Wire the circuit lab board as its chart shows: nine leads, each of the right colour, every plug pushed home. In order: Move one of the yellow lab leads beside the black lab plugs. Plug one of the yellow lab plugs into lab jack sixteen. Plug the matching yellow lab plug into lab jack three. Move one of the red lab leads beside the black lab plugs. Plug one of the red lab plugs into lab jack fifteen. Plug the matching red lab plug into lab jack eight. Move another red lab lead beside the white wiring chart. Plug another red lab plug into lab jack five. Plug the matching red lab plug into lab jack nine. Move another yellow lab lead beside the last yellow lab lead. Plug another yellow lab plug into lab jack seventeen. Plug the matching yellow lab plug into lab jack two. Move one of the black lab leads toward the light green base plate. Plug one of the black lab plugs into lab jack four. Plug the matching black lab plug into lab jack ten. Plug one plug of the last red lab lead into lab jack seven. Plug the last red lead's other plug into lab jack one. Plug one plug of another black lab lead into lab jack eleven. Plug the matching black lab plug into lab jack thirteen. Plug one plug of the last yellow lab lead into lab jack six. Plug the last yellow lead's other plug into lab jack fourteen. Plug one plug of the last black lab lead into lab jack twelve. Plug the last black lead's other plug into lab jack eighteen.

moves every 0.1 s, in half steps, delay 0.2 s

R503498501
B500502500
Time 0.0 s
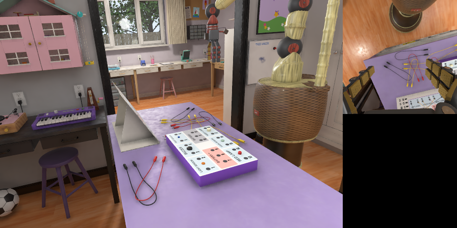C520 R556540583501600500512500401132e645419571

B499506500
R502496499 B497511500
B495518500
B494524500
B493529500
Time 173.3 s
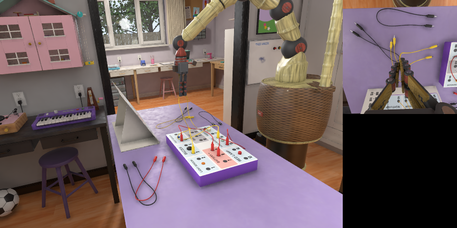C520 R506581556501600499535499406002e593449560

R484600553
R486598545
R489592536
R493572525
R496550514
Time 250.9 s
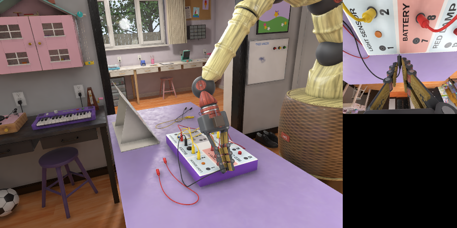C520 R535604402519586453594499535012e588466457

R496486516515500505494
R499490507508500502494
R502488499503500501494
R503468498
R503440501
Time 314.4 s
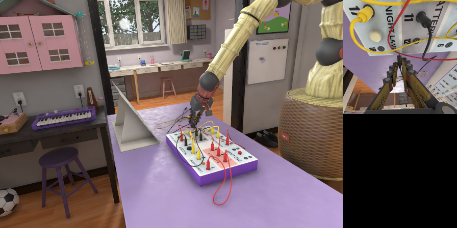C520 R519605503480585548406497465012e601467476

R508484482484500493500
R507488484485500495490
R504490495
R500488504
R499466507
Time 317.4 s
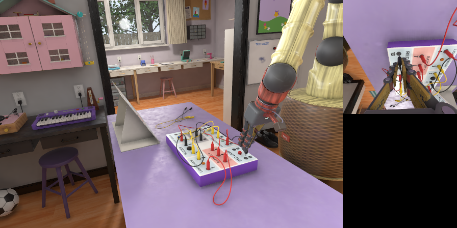C520 R559596424485592537406498465011e623455445

hold
hold
R502496503
R503496505
hold
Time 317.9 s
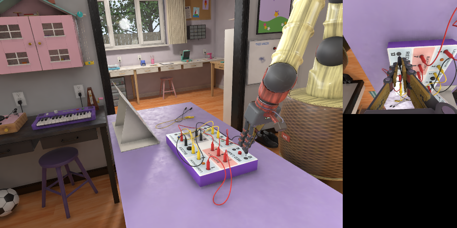C520 R559596423484592536406498465011e623455445

hold
hold
R500504504495500499500
R499510507492500498500
R500510509494500497500
R502506503
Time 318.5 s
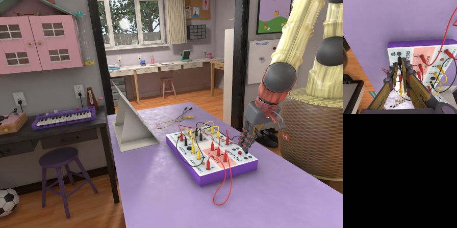C520 R559597424485592535406498465011e623455446

R504506502
R502506503
hold
hold
R502500503
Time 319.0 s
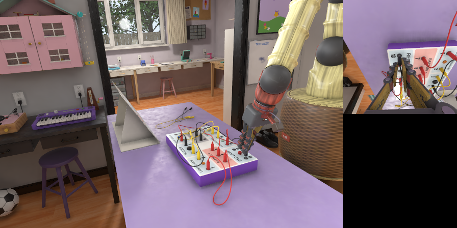C520 R559600424486594532406498465011e621455446

hold
hold
R502506503
R502514503501500502500
R502518503
R504518502
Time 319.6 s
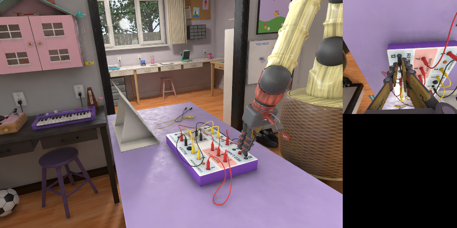C520 R559600424486594532406498465011e621456446

R502520503497500499500
R501520506495500499500
R500514509494500497500
R500512509495500499500
R501506506502500499500
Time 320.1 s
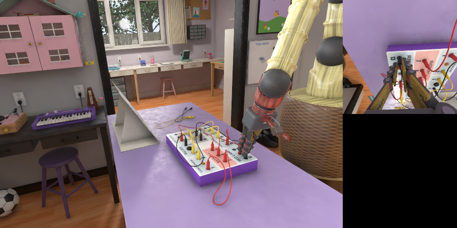C520 R559602424486594531406498465011e620457446

R503502501508500502500
R503500501
hold
hold
R502500503499500503510
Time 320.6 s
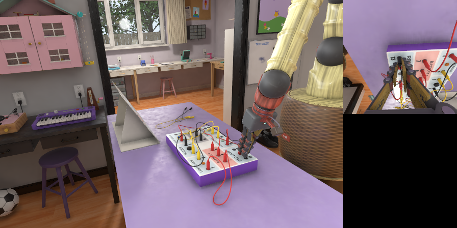C520 R559602424487594533406499465010e620457445

hold
hold
hold
hold
R502496503500500500500
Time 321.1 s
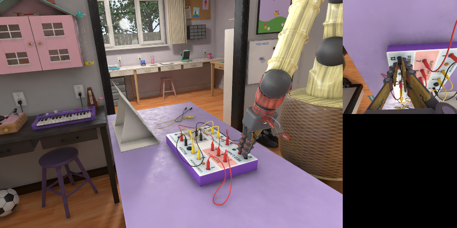C520 R559602424486594532406498465011e620457445

R504486500
R506470494e509494504
R507454489497500499505e516484507
R509444488496500498500e519476512
R506434490491500496500
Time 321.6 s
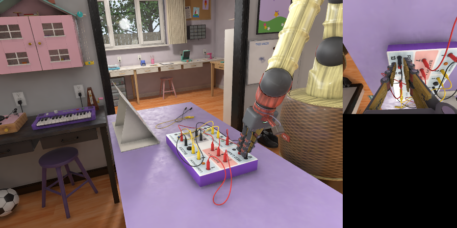C520 R559600424486594532406498465021e622456446

R503434494482500492500
R501440497478500490500
R501454502482500492500
R501472502488500495500
hold
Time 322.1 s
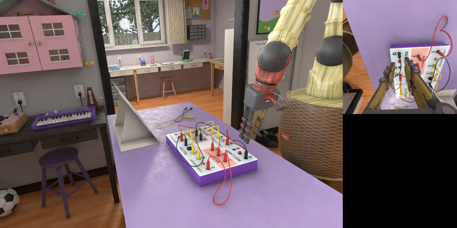C520 R560585421490597521406498465026e628447454

R501496502
hold
hold
hold
hold
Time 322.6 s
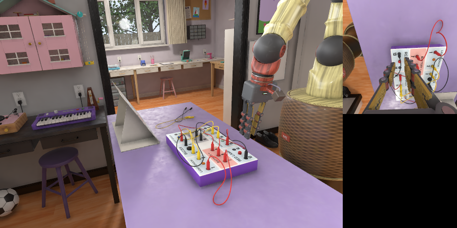C520 R560582421493598516406498465026e629445457

R505496504
hold
hold
hold
R490498531499492498500
R479498565499480498500
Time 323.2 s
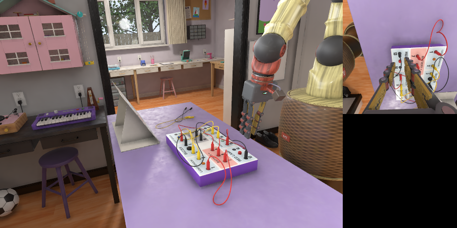C520 R561582421492598516406498465026e630444457

R471500595497472499500
R465500612497466499500
R463500620497464499500
R463500620499464498500
R462502619499462498500
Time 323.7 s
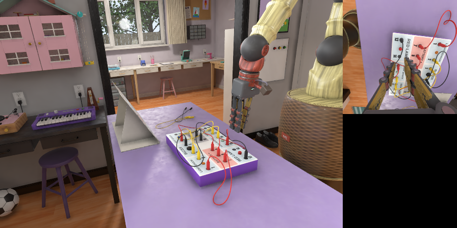C520 R554582439491599512415499448026e629443465

R462502619499462498500
R461502621501464497500
R462500623501464497500
R461500621501462497500
R463500620501462497500
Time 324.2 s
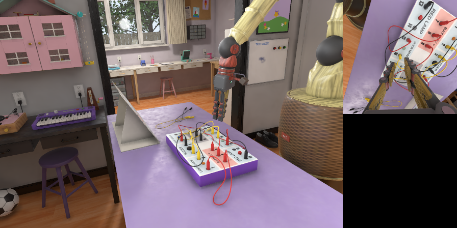C520 R544584470491599505437499422026e624442477

R463502620501464497500
R461502621501464497500
R461502621503464498500
R463502620503462498500
R463502620502462496500
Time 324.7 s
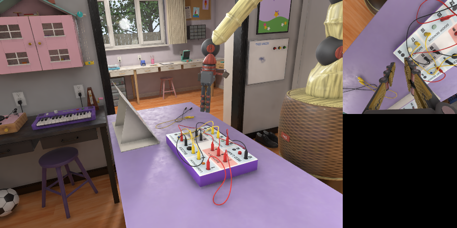C520 R534584499493600501464498407026e614445490

R462502619502464496500
R462502619502464496500
R463500618502464496500
R462502616503464498500
R464510610503464498500
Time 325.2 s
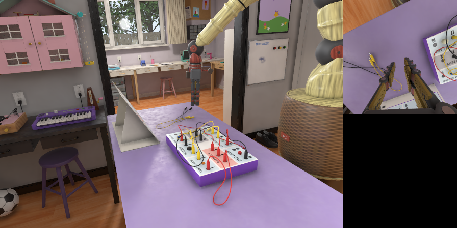C520 R522586534497600499501499400026e602453506

R473536589503470498500
R481558564503480498500
R490562531503490501500
R496546509504496502500
R502522496
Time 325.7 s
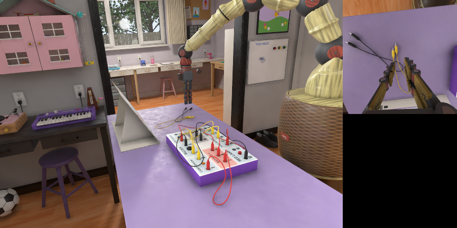C520 R513594560501600498529498404026e591467521

R501504495
hold
hold
hold
hold
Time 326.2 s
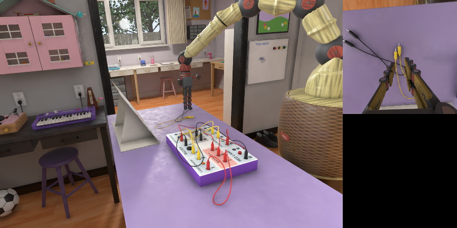C520 R512600562500600500531500405026e589471522

R502496496
R502496492
hold
hold
hold
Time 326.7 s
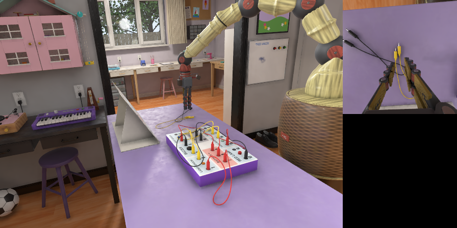C520 R512601561500600500531500405026e589471522

R519512505500500500492
R536528511
R548542516
R548544519
R539548512
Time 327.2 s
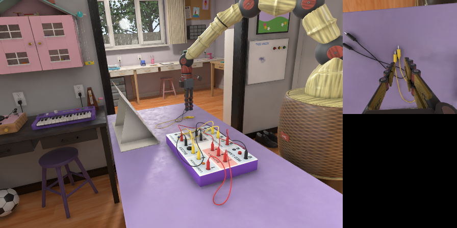C520 R515603562500600500531500405026e590472523

R524544505
R510536501
R504528500500498500524
R502514499
Re501520495
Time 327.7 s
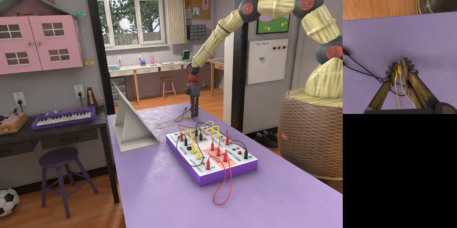C520 R523617565500600500531500405018e591477526

hold
hold
hold
R503500498
hold
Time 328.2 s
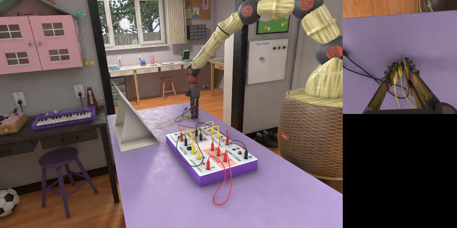C520 R523618566500600500532500405026e591479526

R502498496
R491498492
R477498488
R467498487
R470498487
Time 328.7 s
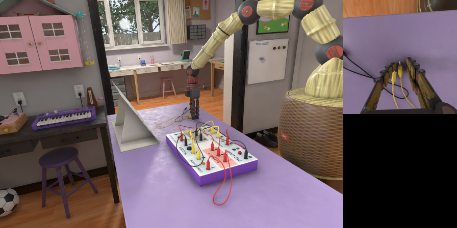C520 R523619565500600499532499405040e590479526

R481498490
R495498496500500500468
R503500498
R503500498
hold
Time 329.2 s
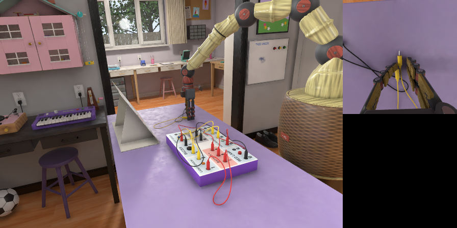C520 R516619563500600500532500405040e587481525

hold
hold
hold
hold
hold
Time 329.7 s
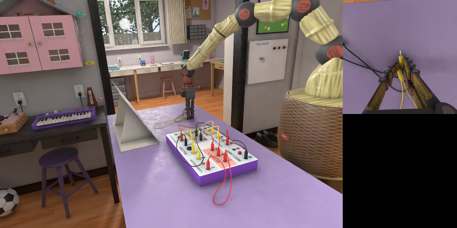C520 R516618563500600500532500405020e587481525

hold
R503506498500500500497
hold
R503506498500500500508
R503508498
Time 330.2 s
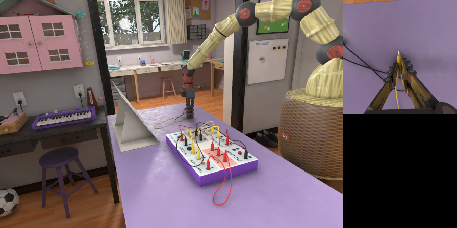C520 R516618563500600500532500405012e587481525

hold
hold
R505508497
hold
hold
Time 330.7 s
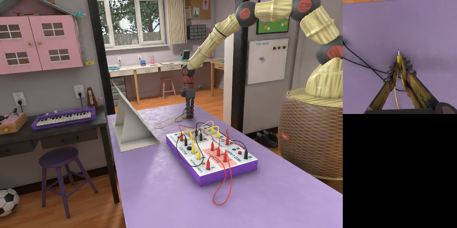C520 R516618563499600500532500405011e587481525

hold
hold
R505478497
R503448494499504498500
R493422476500522500500
R488422451500542500500
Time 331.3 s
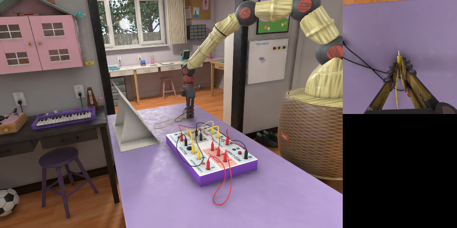C520 R516616563500600500532500405012e587480525

R481450430500562500500
R477480419497574499500
R472496415497580499500
R472494415498580501500
R474492414499580503500
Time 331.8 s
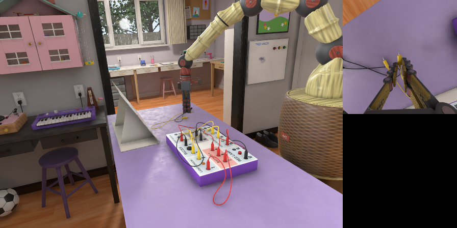C520 R511604547500600500482500402012e589471516

R477490414501578506500
R475492420507574512500
R477494428517566518500
R481494437525554520500
R482492444531544522500
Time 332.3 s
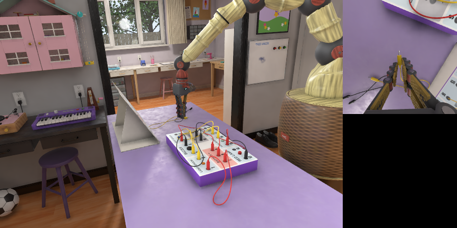C520 R505603528497600504426500433012e587468504

R483494443538530522500
R482496441541518520500
R485506433540510518500
R493518428537504516500
R503526441524500509500
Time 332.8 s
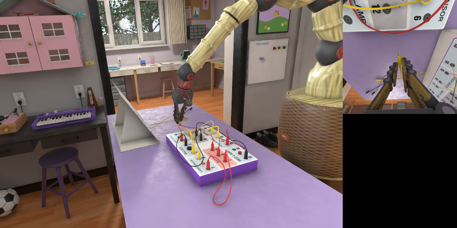C520 R499602510483590540407498464012e589469485

R509528460509500504500
R510518481501500502500
hold
hold
hold
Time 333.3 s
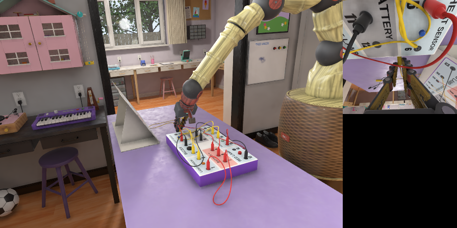C520 R499609498478582553406498465012e589478472

hold
hold
R502498503
R503498505
hold
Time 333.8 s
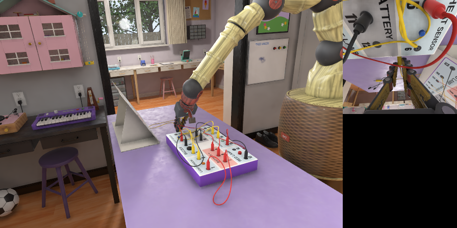C520 R499608498478582553406498465012e589478472

hold
hold
Re502522499
hold
R503486498497502499500
R507476492492500498500
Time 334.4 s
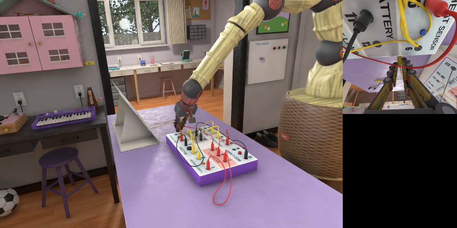C520 R499609499478582553406498465012e589478472

R507472489488500495500
R507474489488500495500
R506478487485500495500
R509480483483500494500
R507482484483500494500
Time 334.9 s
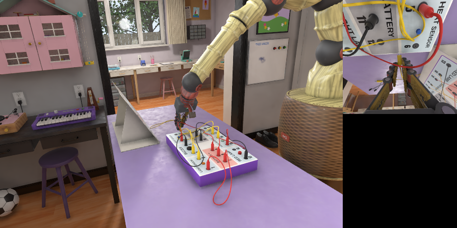C520 R500604496480586547406498465012e591473473

R508486486485500495490
R503492494
R502490503
R501468506
R500440504
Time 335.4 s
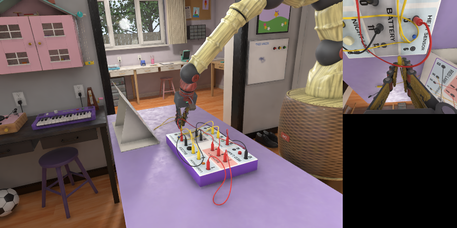C520 R502601492484592536406498465011e592468475

R500420500500504500500
R498416497499510498500
R487430482499532498500
R476456465499554498500
R471492457501564497500
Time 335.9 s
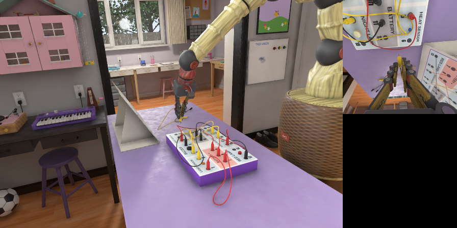C520 R501586492485592536405497468010e596460476

R473522460502560499500
R486550476500540500500
R497566490499516503500
R504562500499504503500
R505546501
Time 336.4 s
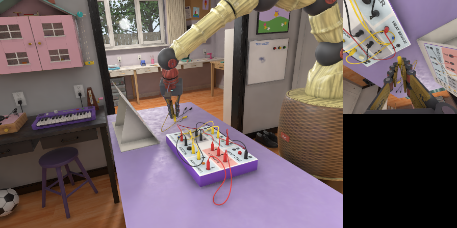C520 R495586483505592539401499515010e583471470

R503526501
hold
hold
Re498516501
hold
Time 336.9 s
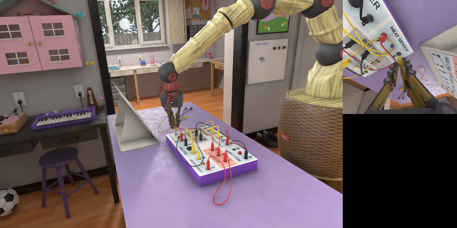C520 R495597483505592539401498517010e580477470

R502496503
hold
hold
R503500501504500500500
R503504501511500499500
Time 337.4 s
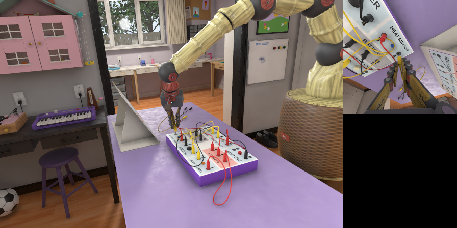C520 R495597483505592539401498517010e581477470

R503506501
R503506501
R504508502
R505510504
R505510504
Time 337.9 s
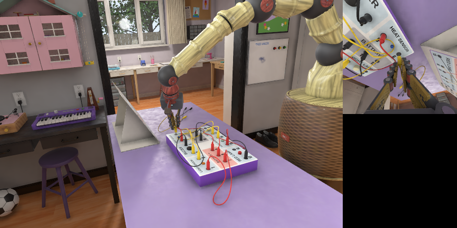C520 R495598483505590543401498517010e579480468

hold
R505510501
hold
R505508501
R505502501
R505494501
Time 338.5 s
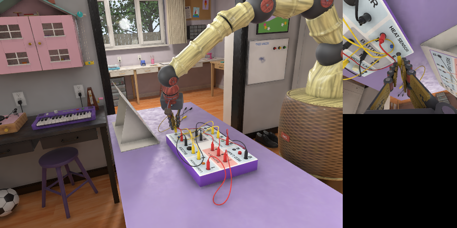C520 R495598483505590544401497517010e579480468

R504490500502500499500
R503488498506500499500
hold
R503498501
R502504503
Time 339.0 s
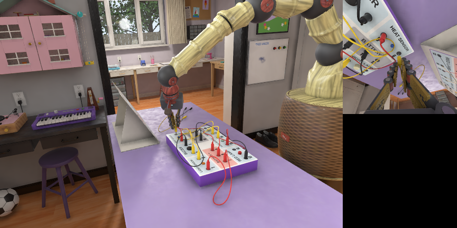C520 R495597483506589545401498517010e579480467

R502506503
R504506502
R505508504
R505508504
hold
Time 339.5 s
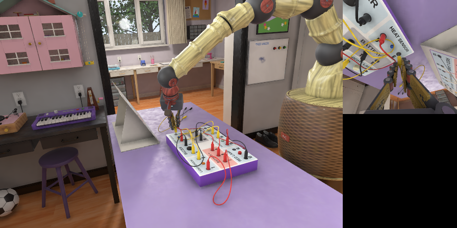C520 R495598483506589546401498517010e579480467

hold
R505500501
R505492501
R505490501502500499500
R504490502503500498500
hold
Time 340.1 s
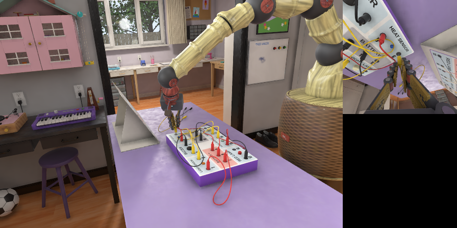C520 R495598483505589546401497517010e579480467

R502498503
R502504503
R504506502
R504508502500500500500
R505510504
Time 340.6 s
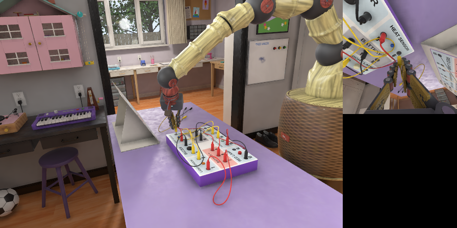C520 R495597483506588548401498517010e579481466

hold
hold
hold
R505478501
R507448505497500499500
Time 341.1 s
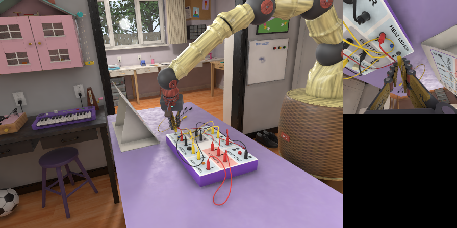C520 R495598483506587548401498516010e578482466

R511428524488500502500
R522432547475500505500
R530458573464500505500
R533486587455500505500
R534510591452500504500
